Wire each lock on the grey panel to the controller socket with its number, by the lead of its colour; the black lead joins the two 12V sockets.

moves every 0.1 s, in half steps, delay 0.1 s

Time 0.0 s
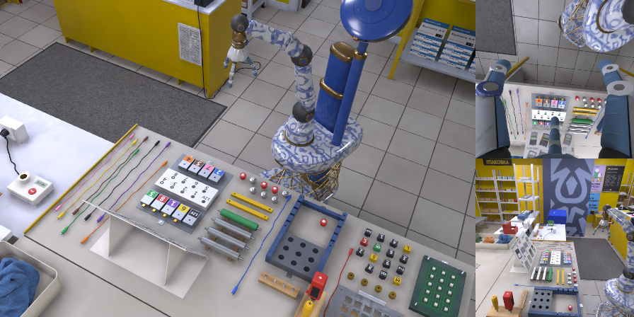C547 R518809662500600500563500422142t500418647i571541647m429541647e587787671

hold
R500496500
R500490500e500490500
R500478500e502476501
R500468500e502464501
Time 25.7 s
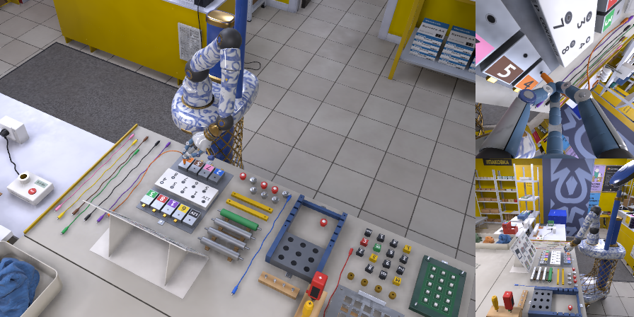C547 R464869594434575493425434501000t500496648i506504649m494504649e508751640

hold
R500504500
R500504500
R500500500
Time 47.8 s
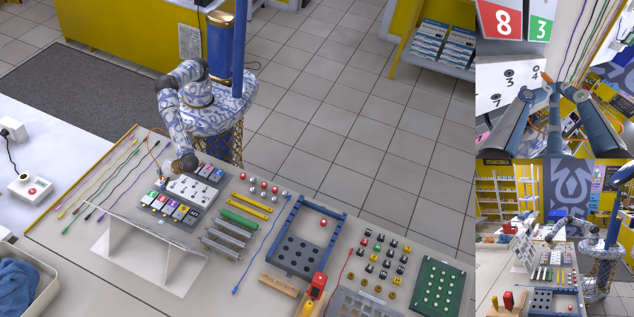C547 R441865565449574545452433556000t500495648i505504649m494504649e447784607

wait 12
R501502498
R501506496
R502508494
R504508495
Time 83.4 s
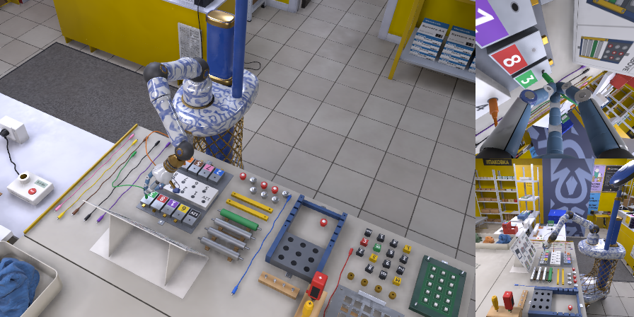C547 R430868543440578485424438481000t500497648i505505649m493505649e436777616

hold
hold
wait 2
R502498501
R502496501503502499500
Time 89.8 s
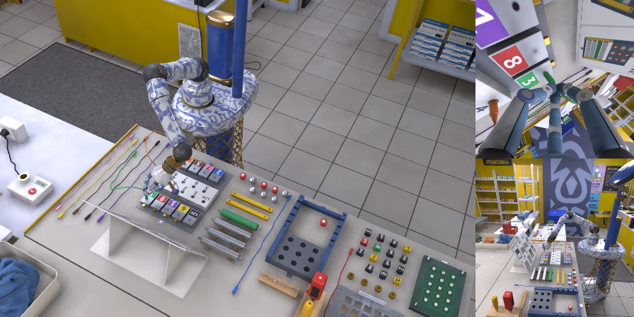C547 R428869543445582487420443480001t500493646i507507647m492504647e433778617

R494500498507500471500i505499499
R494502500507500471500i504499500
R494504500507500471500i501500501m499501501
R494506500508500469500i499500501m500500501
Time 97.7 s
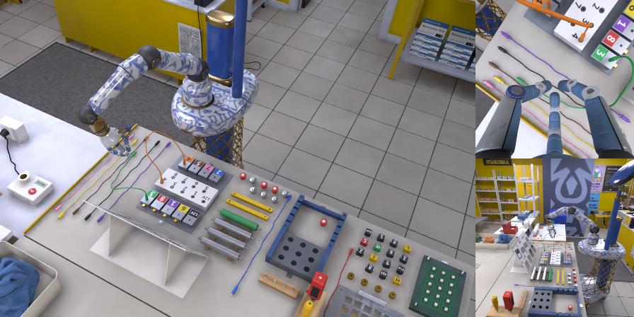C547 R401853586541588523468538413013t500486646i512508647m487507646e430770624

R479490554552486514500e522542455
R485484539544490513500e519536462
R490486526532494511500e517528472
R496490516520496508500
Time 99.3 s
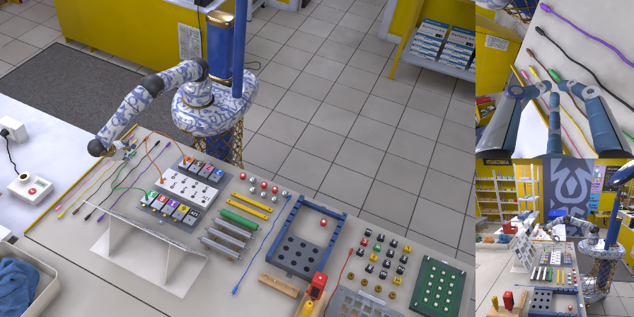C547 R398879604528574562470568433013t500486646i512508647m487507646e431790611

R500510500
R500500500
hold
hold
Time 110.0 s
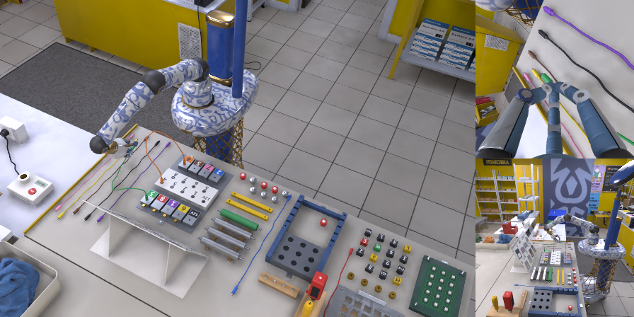C547 R400875606528574561470567432000t500494648i505504649m493503649e433784613

R500470500497500501500
R499442502493502502500
R501408503490506505500
R504386501490510505500
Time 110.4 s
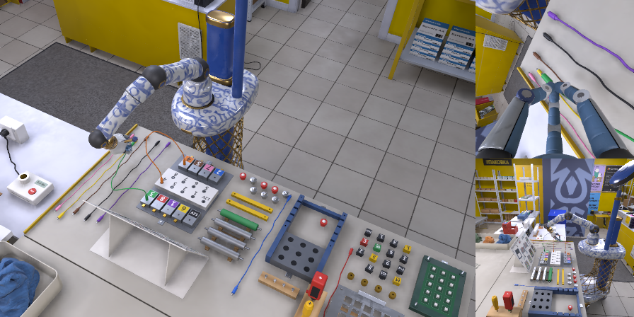C547 R400867606528576559469565431000t500494648i505504649m493503649e434779615

R510372495485512505500
R520368488482514508500
R531372480479516511500
R545380468473520513500
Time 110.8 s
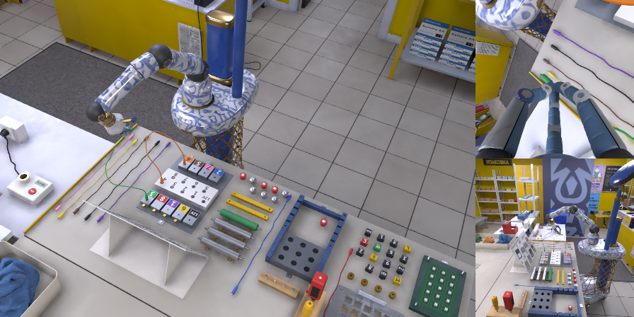C547 R403838603527586544457552426000t500494648i505504649m493503649e443757628

R558396456470524516500
R568412447467528519500
R578432438463530524500
R582450433463532529500
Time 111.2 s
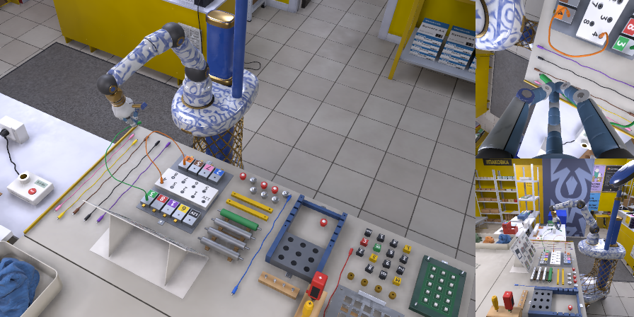C547 R415821594521595522440530426000t500494648i505504649m493503649e452746638

R585468430465532529500
R584484428464534531500
R583500430465536536500
R582512433468536539500
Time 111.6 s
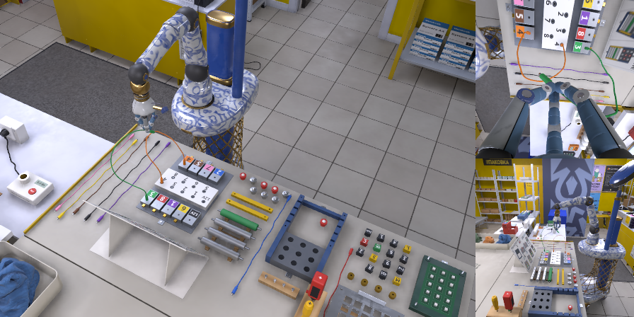C547 R433816577497600491419492442000t500494648i505504649m493503649e468736655

R580532437471536542500
R576552444472536543500
R567578455475532542500e562516462
R554600465478528539500
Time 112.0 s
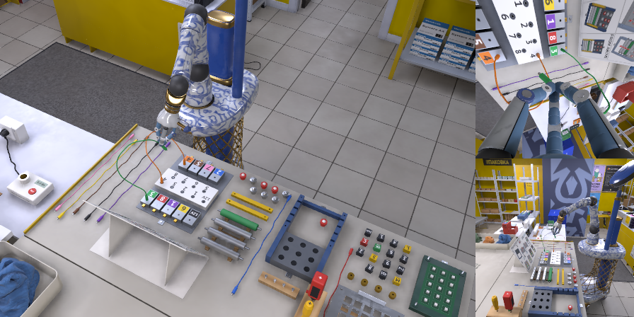C547 R447823566468592478414462466000t500494648i505504649m493503649e475736656

R539620477486522531500
R522630487491516522500
R509628495494512515500
R502620501496508511500
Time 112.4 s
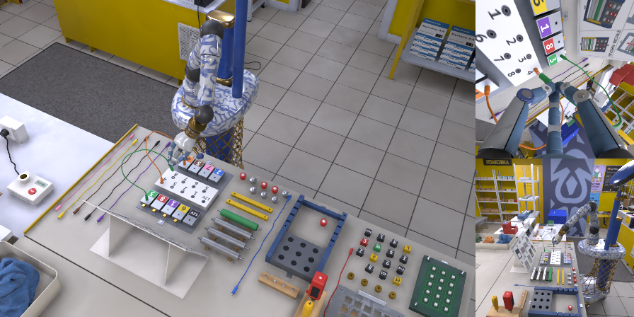C547 R454850561446581477420442484000t500494648i505504649m493503649e494747637

R497596501497504507500
R497570503498502506500
R497536501
hold
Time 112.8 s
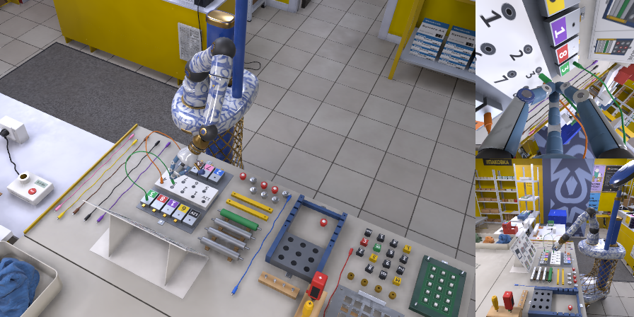C547 R454866561442578477422439486000t500494648i505504649m493503649e503757629

R497500501
hold
hold
hold
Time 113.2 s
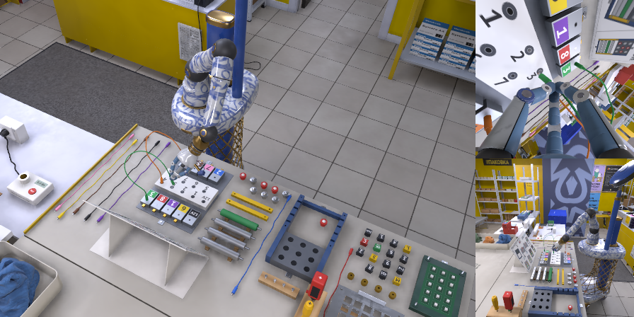C547 R454866561442578477422439486000t500494648i505504649m493503649e503757629

hold
hold
hold
hold
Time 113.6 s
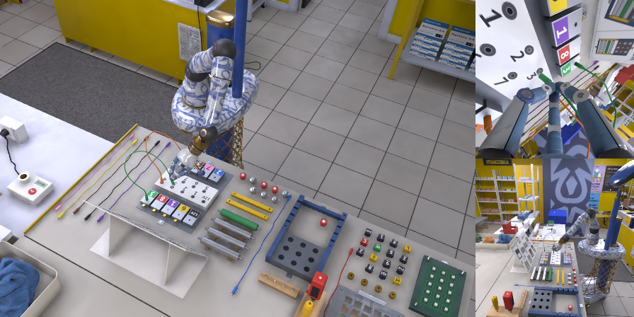C547 R454866561442578477422439486000t500494648i505504649m493503649e503757629

hold
hold
hold
hold
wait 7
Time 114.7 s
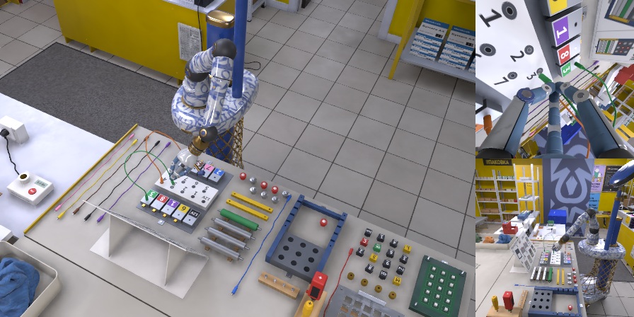C547 R454866561442578477422439486000t500494648i505504649m493503649e503757629

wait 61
R500500500
R501502498497502507500
R503506497494502515500
R506508496493502517500
R503504497493502517500
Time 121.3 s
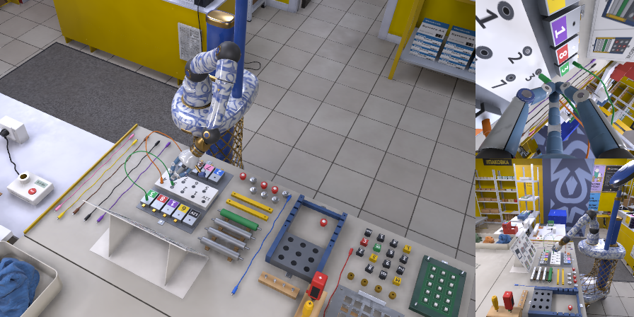C547 R454867561436573475427432489000t500494648i505504649m493503649e509761629

R501502498
hold
hold
hold
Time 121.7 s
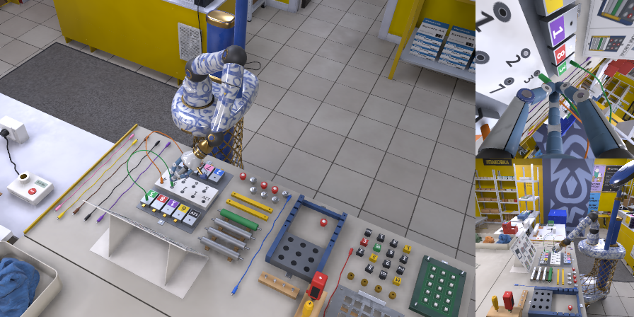C547 R454867560433569474430429491000t500494648i505504649m493503649e513763629

hold
hold
hold
hold
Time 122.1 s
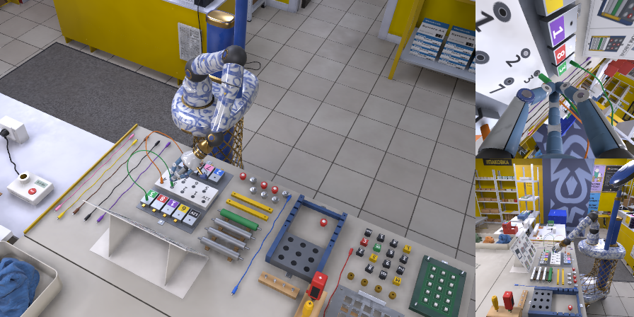C547 R454867560433569474430429491000t500494648i505504649m493503649e513763629

hold
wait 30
R499500502499500502500
R499500502499500504500
R501502503
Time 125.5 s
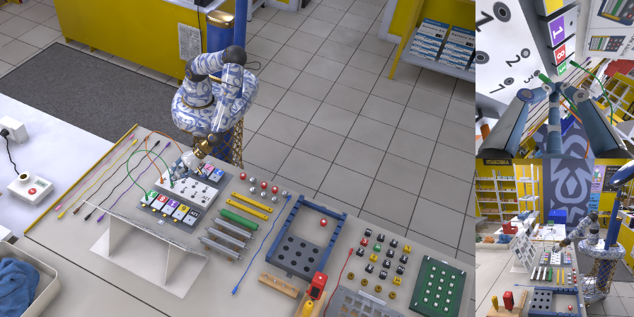C547 R454867561433569474430429491000t500494648i505504649m493503649e513764629

hold
hold
R498502499
hold
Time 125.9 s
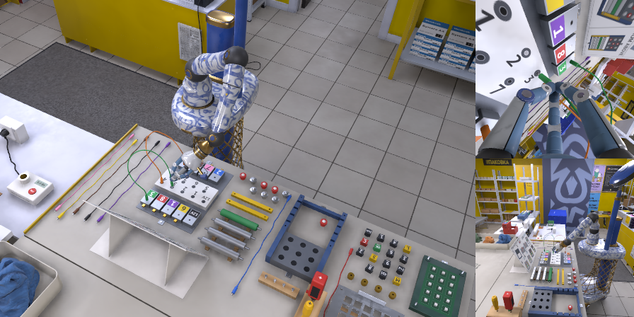C547 R454867561432568474431428491000t500494648i505504649m493503649e515764629

R499502502
hold
hold
R498502499
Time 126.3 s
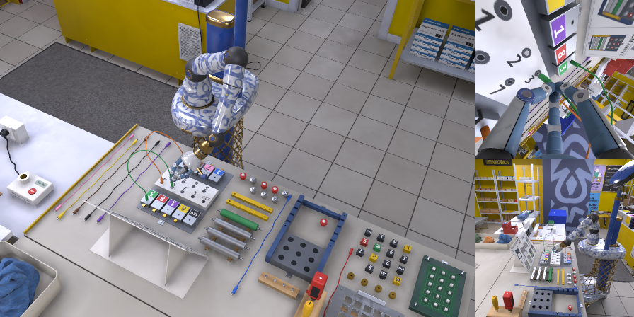C547 R454868561432568474431428491000t500494648i505504649m493503649e515765629

hold
hold
R500500500
R500502500
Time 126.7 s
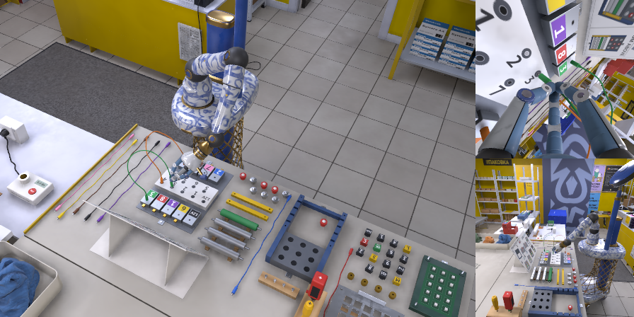C547 R454868561432568474431428491000t500494648i505504649m493503649e515765629

hold
R500502500
Rm519490488
R500504500
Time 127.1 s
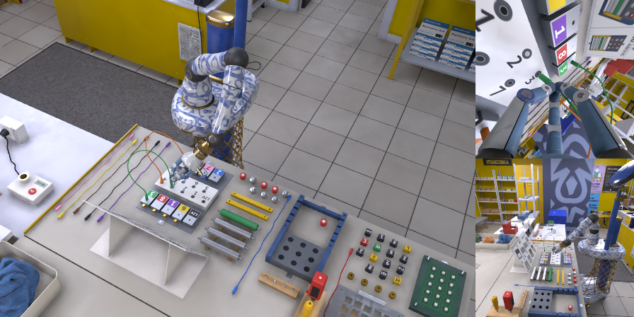C547 R454869561432568474431428491000t500494648i505504649m494503649e515765628

hold
R500500500
R500498500
hold
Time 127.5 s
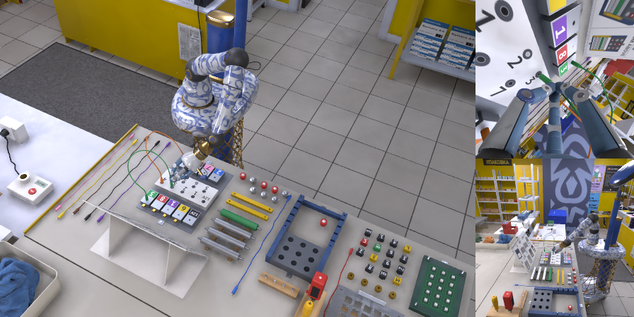C547 R454869561432568474431428491000t500494648i505504649m493503649e515766628

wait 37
R499502504
R499504504
R499508504
R499512502
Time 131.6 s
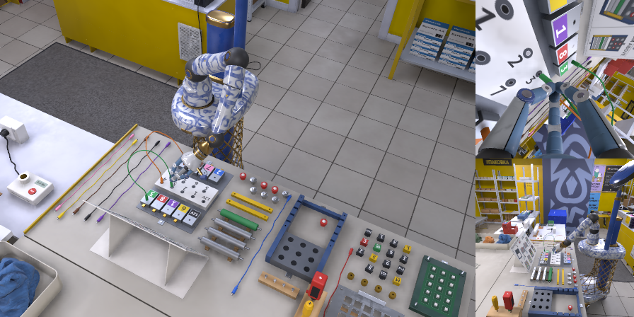C547 R454869561432568474431428491000t500494648i505504649m494503649e516766628

R500514500t500515492
R500514500
hold
hold
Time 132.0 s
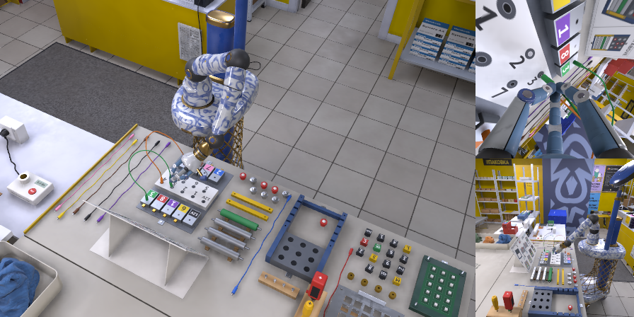C547 R454871562431568474432428492000t500495648i505505649m494505649e516767628

hold
hold
hold
R500500500t500501499i499498498m503499498
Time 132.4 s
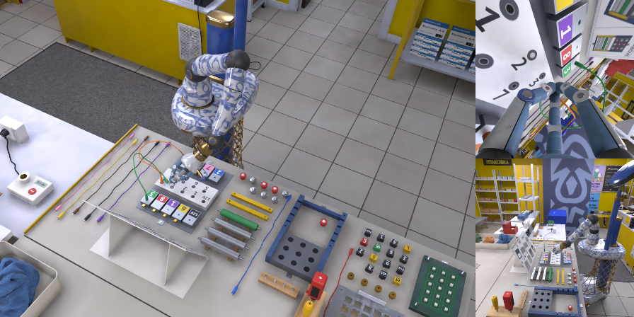C547 R454872562432568474431428491000t500495648i505504649m494503649e516768627

Rm502499498
Rt500501498
Rt500503498i497498497m504499498
Rt500504498i495497497m506497497
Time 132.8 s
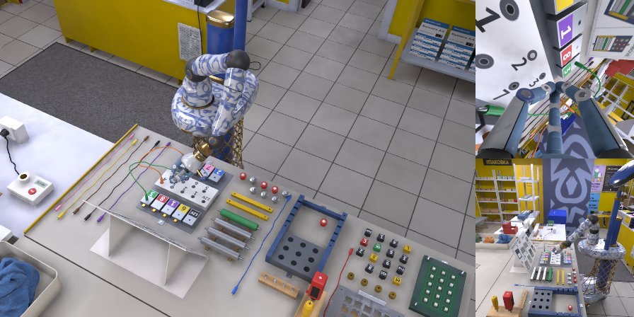C547 R454872562432568474431428491000t500493648i506505649m493504648e516768627

Rt500505497i494496496m507497496
Rm507496496
Rt500505497i493495496
Rm507496496
